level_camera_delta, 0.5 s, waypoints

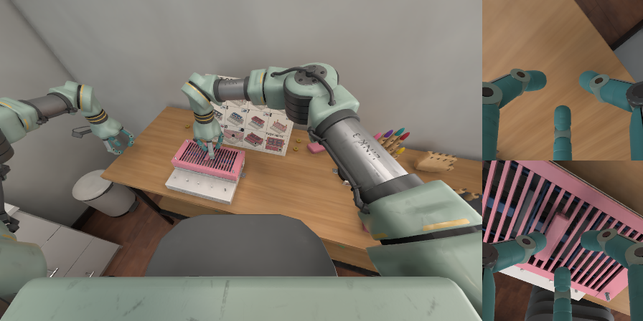R -115 468 415, -1 100 0, 96 1 -29, 39, tips 0 -26 146, 24 14 147, -24 14 147. L -510 511 474, -5 100 5, -88 -6 47, 37, tips 0 27 147, 23 -13 147, -23 -13 147. Base. Head 0 52. Camera 591, 0 79 61, 100 0 0

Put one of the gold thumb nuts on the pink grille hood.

R696480491500551500499t500500500i499499500m501500500 L500500500500500500499t500500500i499500500m500500499 B500500500
